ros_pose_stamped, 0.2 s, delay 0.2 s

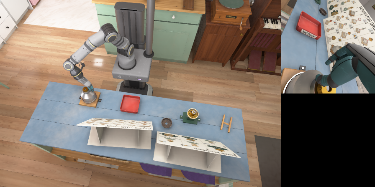R 371 -193 147, 0 0 -100, 54 84 0, 18, tips 16 19 104, 12 63 106, 6 37 62. Base. Camera 964 264 1203, -50 -9 -86, -16 99 -1
pose: {position: {x: 0.3708, y: -0.1933, z: 0.1473}, orientation: {x: -0.279, y: -0.960, z: -0.002, w: 0.000}}
gripper: {position: 0.0184}
thumb: {thumb_x: 0.0157, thumb_y: 0.0188, thumb_z: 0.1041}
index: {index_x: 0.0125, index_y: 0.0629, index_z: 0.1055}
middle: {middle_x: 0.0055, middle_y: 0.0367, middle_z: 0.0624}
base: {forward: 0.0000, left: 0.0000, turn_left: 0.000}

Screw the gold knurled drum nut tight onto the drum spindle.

pose: {position: {x: 0.3548, y: -0.2308, z: 0.1472}, orientation: {x: -0.279, y: -0.960, z: -0.003, w: 0.001}}
gripper: {position: 0.0210}
thumb: {thumb_x: 0.0130, thumb_y: 0.0160, thumb_z: 0.1049}
index: {index_x: 0.0125, index_y: 0.0627, index_z: 0.1056}
middle: {middle_x: 0.0055, middle_y: 0.0367, middle_z: 0.0621}
base: {forward: 0.0000, left: -0.0001, turn_left: 0.000}
